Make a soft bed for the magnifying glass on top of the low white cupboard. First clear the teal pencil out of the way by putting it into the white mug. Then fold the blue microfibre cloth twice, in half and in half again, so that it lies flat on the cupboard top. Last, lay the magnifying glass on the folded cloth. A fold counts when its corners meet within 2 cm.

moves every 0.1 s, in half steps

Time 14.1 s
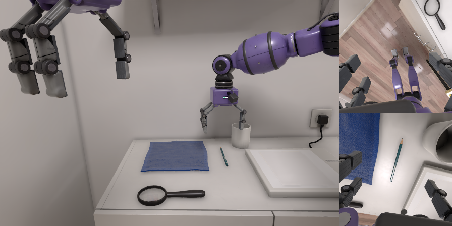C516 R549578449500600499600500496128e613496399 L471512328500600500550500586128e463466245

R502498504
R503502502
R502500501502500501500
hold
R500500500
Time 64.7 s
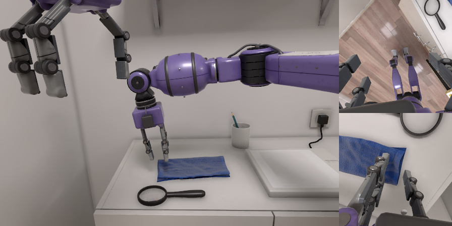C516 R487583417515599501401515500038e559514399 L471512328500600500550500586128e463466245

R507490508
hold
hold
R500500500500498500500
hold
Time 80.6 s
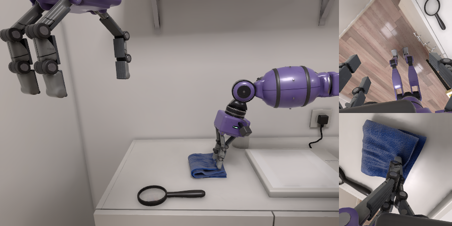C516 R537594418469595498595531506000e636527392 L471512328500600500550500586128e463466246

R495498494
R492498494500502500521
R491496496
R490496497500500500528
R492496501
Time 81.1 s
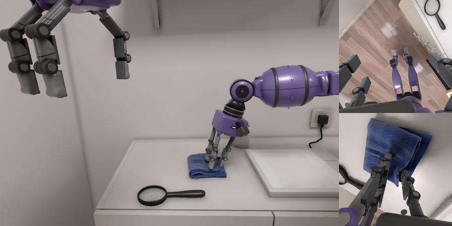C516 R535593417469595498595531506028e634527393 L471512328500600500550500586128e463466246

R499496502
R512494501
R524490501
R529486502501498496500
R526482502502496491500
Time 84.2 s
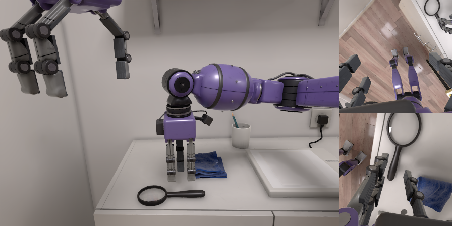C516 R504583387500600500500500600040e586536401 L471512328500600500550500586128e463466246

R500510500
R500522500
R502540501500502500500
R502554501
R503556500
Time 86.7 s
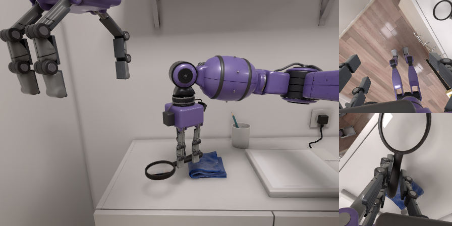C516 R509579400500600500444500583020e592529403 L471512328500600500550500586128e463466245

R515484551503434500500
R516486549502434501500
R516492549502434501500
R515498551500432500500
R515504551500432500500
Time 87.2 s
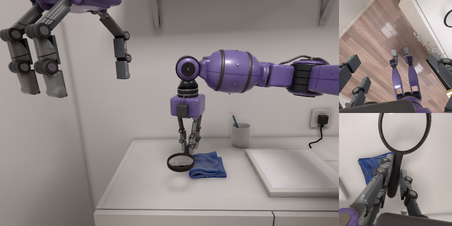C516 R513576414500600500406500533020e596525403 L471512328500600500550500586128e463466246

R516508549500434500500
R516510549502434501500
R516512549502432501500
R514510548500434500500
R514508545500438500500
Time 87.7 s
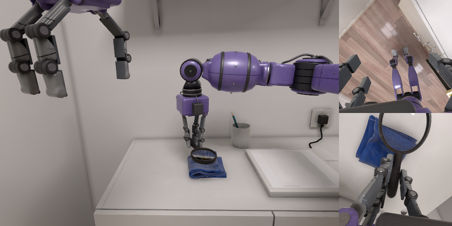C516 R517579428500600500405500469020e598524403 L471512328500600500550500586128e463466245

R512508541500444500500
R510506530500460500500
R505504516500476500500
R502502507501488498500
hold
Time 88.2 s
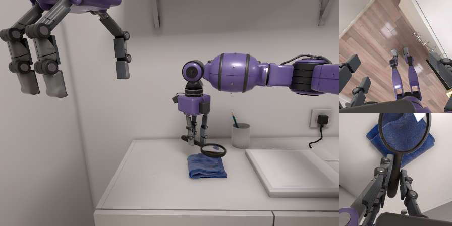C516 R519581435500600500420500439020e597524403 L471512328500600500550500586128e463466246

R500498500
hold
R500500500
R498506499
R496514499
R492528497
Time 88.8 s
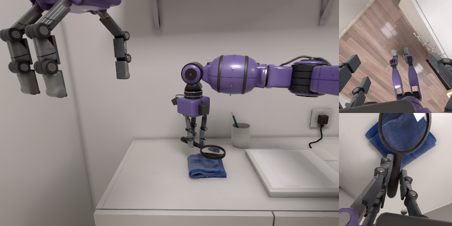C516 R518584435500600501420500440020e597525403 L471512328500600500550500586128e463466246

R491536496e490512500
R494536498
R498530499
R503526500
R503522500
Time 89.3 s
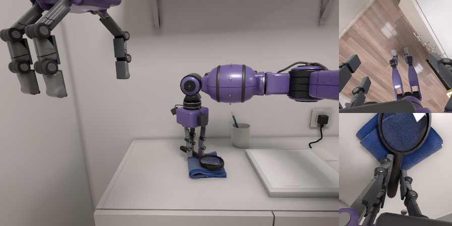C516 R518593435500600500420500440020e596529403 L471512328500600500550500586128e463466246

R503516500
R503510500
hold
R500500500
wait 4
R500498500500498500508
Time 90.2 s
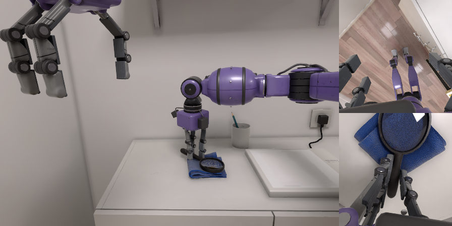C516 R518595435500600500420500440020e596530403 L471512328500600500550500586128e463466246

hold
R500498500500500500514
R500496500
R501492498
R501484498
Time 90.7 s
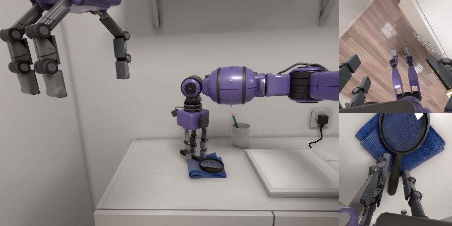C516 R518594435500600501421500439034e596529403 L471512328500600500550500586128e463466246

R500474500
R499458502
R500444500
R503432502
R511426506
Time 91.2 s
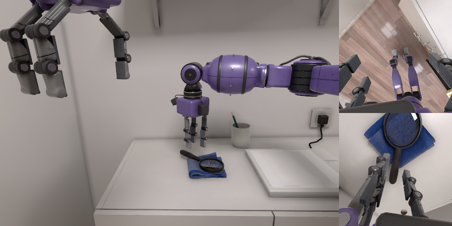C516 R518581435500600501421500439034e597524403 L471512328500600500550500586128e463466246

R517424510
R518426513
R516444512
R510464507
R505484504
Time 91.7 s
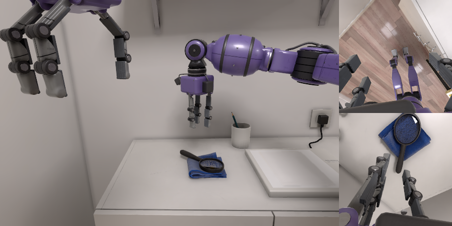C516 R522564438500600500421500439034e599516403 L471512328500600500550500586128e463466246

hold
hold
hold
hold
hold
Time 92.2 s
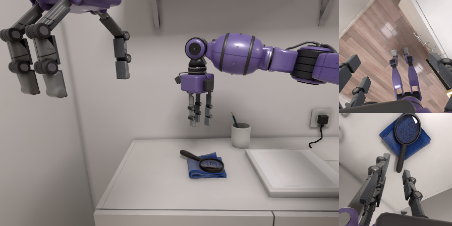C516 R523563438500600500421500439034e598516404 L471512328500600500550500586128e463466246

hold
hold
hold
hold
hold
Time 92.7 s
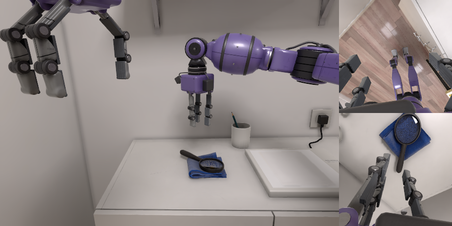C516 R523563438500600500421500439034e598516404 L471512328500600500550500586128e463466246

done
